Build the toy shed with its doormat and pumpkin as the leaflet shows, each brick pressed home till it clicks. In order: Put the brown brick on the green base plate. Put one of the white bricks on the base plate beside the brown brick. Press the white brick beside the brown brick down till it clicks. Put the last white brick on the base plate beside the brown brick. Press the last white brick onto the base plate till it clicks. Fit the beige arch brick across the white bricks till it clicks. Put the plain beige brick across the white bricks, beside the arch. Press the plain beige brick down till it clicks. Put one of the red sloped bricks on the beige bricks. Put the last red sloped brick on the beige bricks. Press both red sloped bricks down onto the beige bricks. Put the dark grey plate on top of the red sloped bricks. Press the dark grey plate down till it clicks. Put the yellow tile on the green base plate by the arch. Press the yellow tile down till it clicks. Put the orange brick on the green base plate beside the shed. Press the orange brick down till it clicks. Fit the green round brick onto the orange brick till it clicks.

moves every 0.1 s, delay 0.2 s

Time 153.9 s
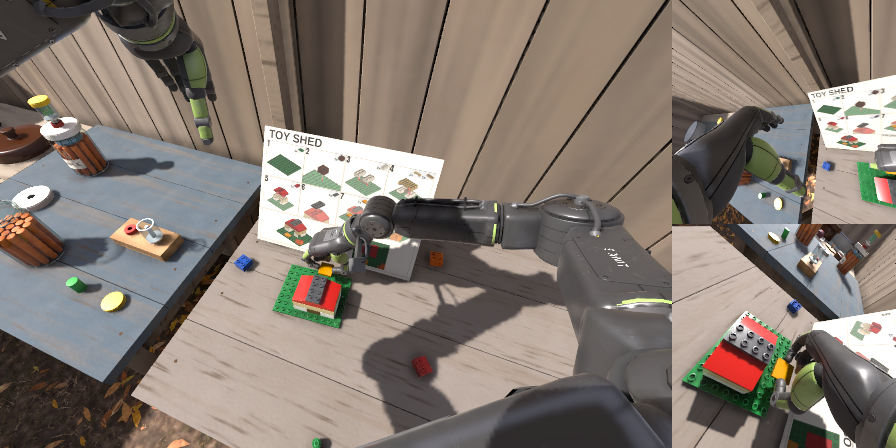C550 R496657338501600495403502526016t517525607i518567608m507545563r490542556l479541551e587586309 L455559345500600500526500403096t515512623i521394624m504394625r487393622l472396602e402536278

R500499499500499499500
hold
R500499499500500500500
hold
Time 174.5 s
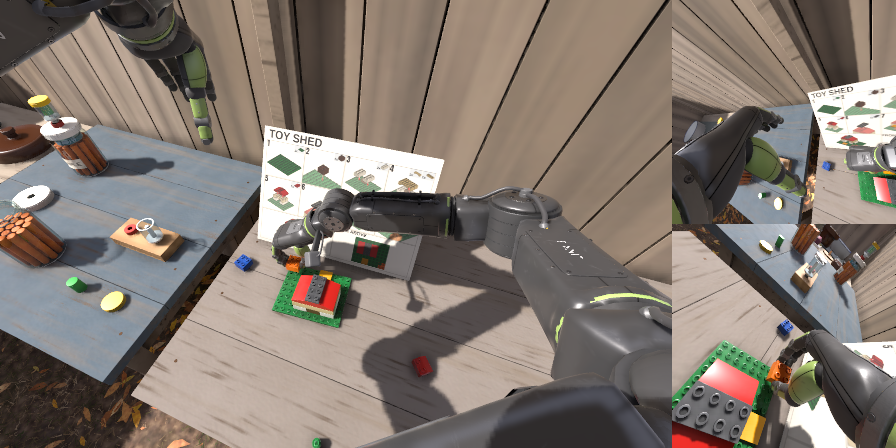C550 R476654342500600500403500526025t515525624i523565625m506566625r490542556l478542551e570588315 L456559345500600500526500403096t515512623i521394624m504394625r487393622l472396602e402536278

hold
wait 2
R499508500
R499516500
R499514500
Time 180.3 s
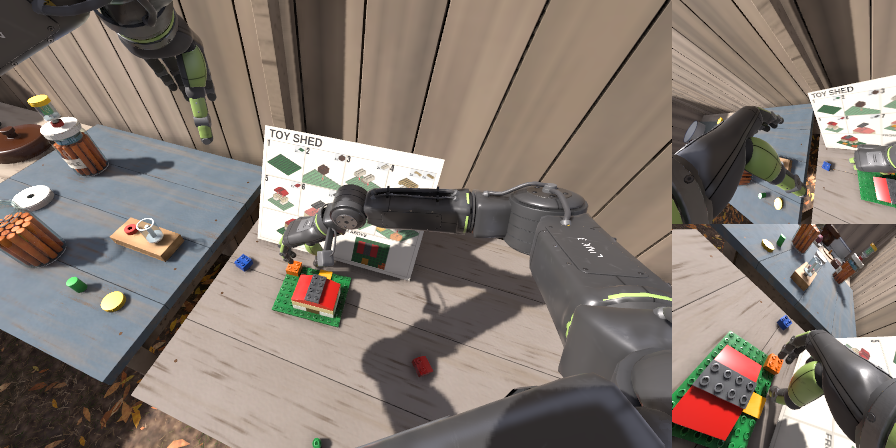C550 R483648341501600501403501525042t515519624i524576625m506576625r490540566l478539559e577585314 L455559345500600500526500403096t515512623i521394624m504394625r487393622l472396602e402536278

R504485469500483500500i500501500m500501500e507492500
R505491462500482500500
R505495461500483500500
R505500461500483500500
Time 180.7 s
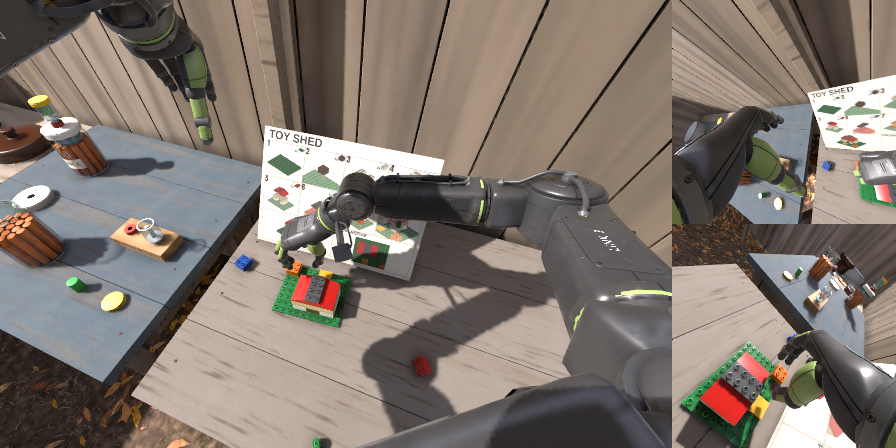C550 R485640329500600500400500499041t515519624i524575625m506575625r490540566l479539559e581579315 L455559345500600500526500403096t515512623i521394624m504394625r487393622l472396602e402536278

R505502461500482500500
R505502461500482500500
R505502461500483500500
R505502460500483499500e498501501
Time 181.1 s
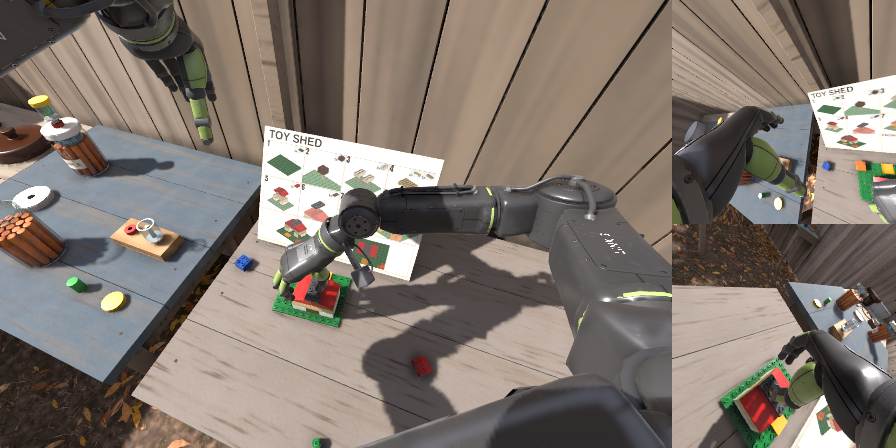C550 R487641313499600501404500473042t515519624i523576625m506576625r490540566l479539559e583581314 L455559345500600500526500403096t515512623i521394624m504394625r487393622l472396602e402536278

R505502460499482499500e495501502
R505501462499482500500e494503501
R505502461500482500500e494504501
R505502461500483500500
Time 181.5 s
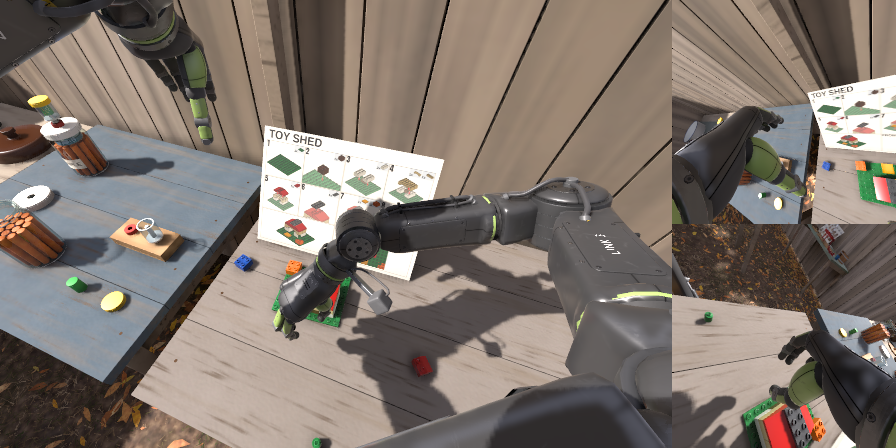C550 R489642298500600500413500451042t515519624i523576625m506576625r490540566l479539559e582581314 L455559345500600500526500403096t515512623i521394624m504394625r487393622l472396602e402536278

R505502461500483500500
R505502461500482500500
R505502461500482500500
R505503461500483500500
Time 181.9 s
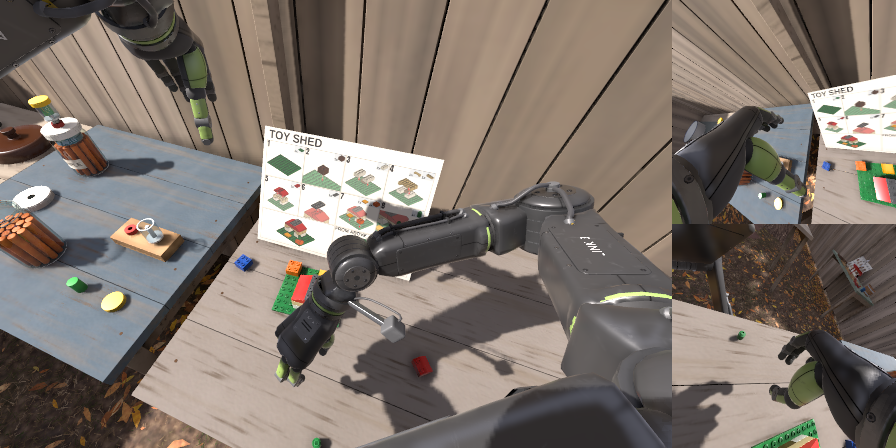C550 R491644279500600500431500427042t515519624i523576625m506576625r490540566l479539559e577584315 L455559345500600500526500403096t515512623i521394624m504394625r487393622l472396602e402536278

R505504461500483500500
R505507463499483500500e478508502
R504511466499483500500
R503513477500486500500
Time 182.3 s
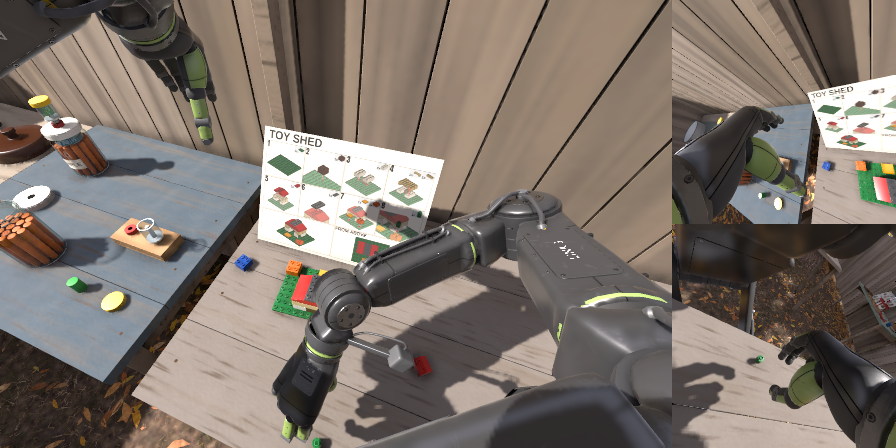C550 R493645264500600500450500413042t515519624i523576625m506576625r490540566l479539559e572588315 L455559345500600500526500403096t515512623i521394624m504394625r487393622l472396602e402536279

R501513488500491500500
R500508496500496500500
R501503499
hold
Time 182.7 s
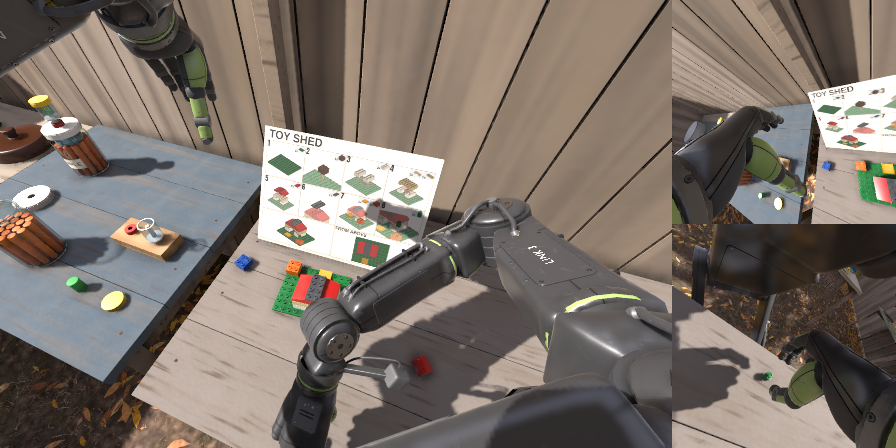C550 R494651256500600500467500406042t515519624i523576625m506576625r490540566l479539559e564591315 L455559345500600500526500403096t515512623i521394624m504394625r487393622l472396602e402536279

hold
hold
R500510498t500504500i500496500m500496500
R500520497
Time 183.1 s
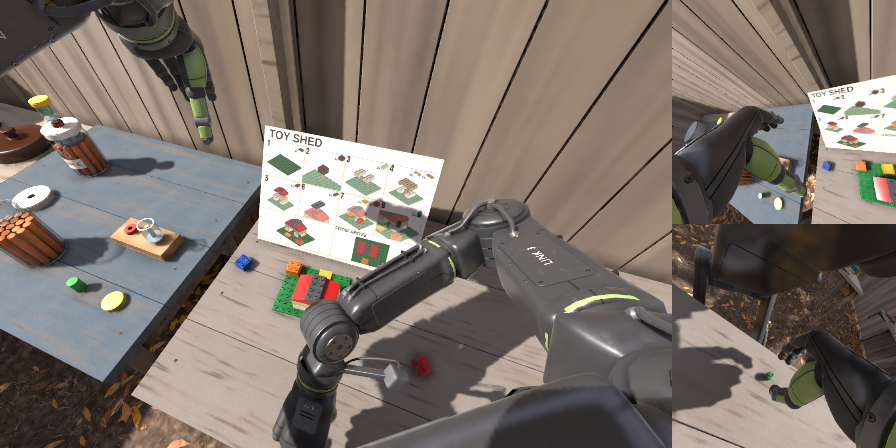C550 R494651256500600500467500406042t515519624i523576625m506576625r490540566l479539559e564592315 L455559345500600500526500403096t515512623i521394624m504394625r487393622l472396602e402536279

R500521498t500504500i500496500m500496500
R500517499t500503500i500496500m500496500
R500512499t500503500i500496500m500496500
R500506499t500503500i500496500m500496500
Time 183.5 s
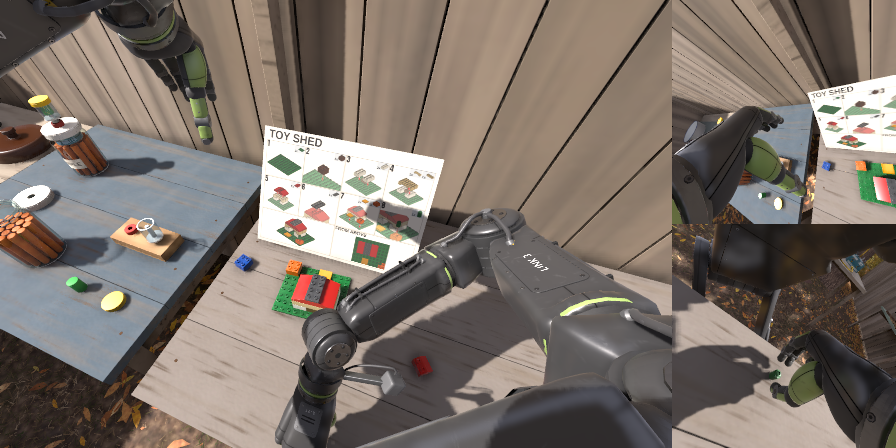C550 R494659256500600500467500406034t515523624i523572625m506572625r490540566l479539559e564595313 L455559345500600500526500403096t515512623i521394624m504394625r487393622l472396602e402536279

R500502499t500503500i500496500m500496500
Rt500503500i500496500m500496500
Rt500503500i500496500m500496500
Rt500498500i500496500m500496500
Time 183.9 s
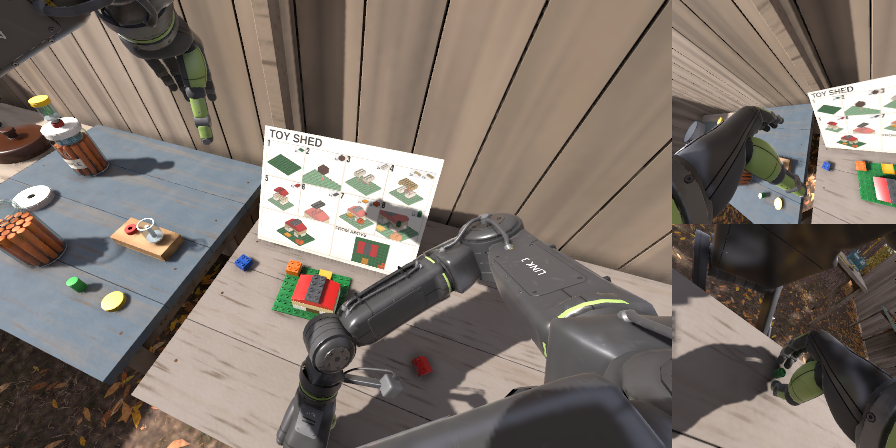C550 R494662256500600500467500406026t515526624i523566625m506567625r490540566l479539559e564597312 L455559345500600500526500403096t515512623i521394624m504394625r487393622l472396602e402536279

Ri500496500m500496500
Ri500496500m500496500
Ri500496500m500496500
Ri500496500m500496500
